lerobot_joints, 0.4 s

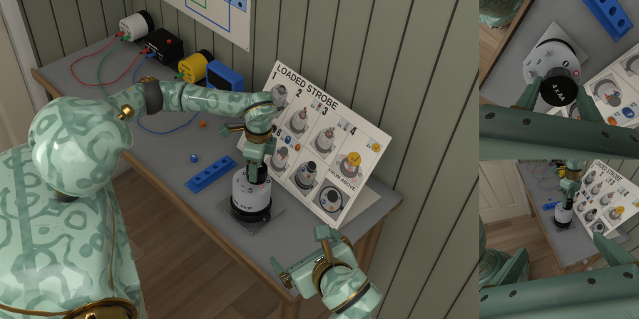R joints 56 43 -29 112 -104 93 -79, 459 -114 326, 4 85 -53, 96 12 26, 110. L joints 72 43 -63 93 -151 123 144, 520 256 149, 0 -1 -100, 61 79 -1, 56. Torso joints 315. Base. Camera 127 -622 1186, 25 64 -72, 94 -35 1
{"right_j1.pos": 56.3, "right_j2.pos": 43.0, "right_j3.pos": -28.9, "right_j4.pos": 112.1, "right_j5.pos": -103.7, "right_j6.pos": 93.0, "right_j7.pos": -78.8, "right_grip.pos": 100, "left_j1.pos": 71.9, "left_j2.pos": 43.3, "left_j3.pos": -62.6, "left_j4.pos": 93.5, "left_j5.pos": -150.6, "left_j6.pos": 122.8, "left_j7.pos": 143.7, "left_grip.pos": 51, "t1.pos": 315.1, "forward.pos": 0.0, "left.pos": 0.0, "turn_left.pos": 0.0}

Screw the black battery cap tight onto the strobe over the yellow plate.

{"right_j1.pos": 56.4, "right_j2.pos": 42.9, "right_j3.pos": -29.0, "right_j4.pos": 112.1, "right_j5.pos": -103.7, "right_j6.pos": 93.0, "right_j7.pos": -78.7, "right_grip.pos": 100, "left_j1.pos": 79.1, "left_j2.pos": 45.6, "left_j3.pos": -73.7, "left_j4.pos": 93.8, "left_j5.pos": -140.4, "left_j6.pos": 113.6, "left_j7.pos": 100.9, "left_grip.pos": 41, "t1.pos": 314.9, "forward.pos": 0.0, "left.pos": 0.0, "turn_left.pos": 0.0}
